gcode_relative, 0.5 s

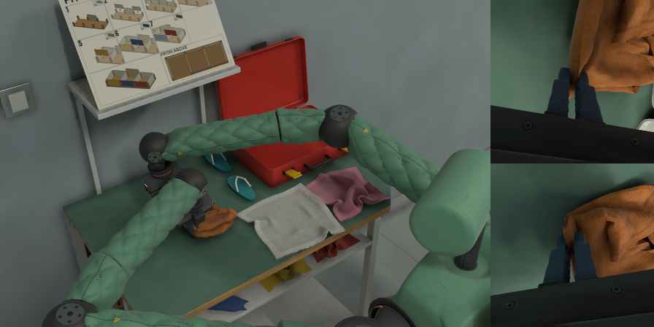R 872 246 865, 0 -12 -99, 1 -99 12, 7. L 750 244 864, 31 -11 -94, 1 -99 12, 9. Camera -408 791 1978, 69 -43 -58, -55 -83 -3

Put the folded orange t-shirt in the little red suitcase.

T1 G91 G1 X-30.5 Y-24.3 Z55.0 A4.1 B0.2 C0.1 S4.1
T2 G91 G1 X-30.0 Y-25.3 Z55.3 A3.9 B-0.2 C0.0 S7.7
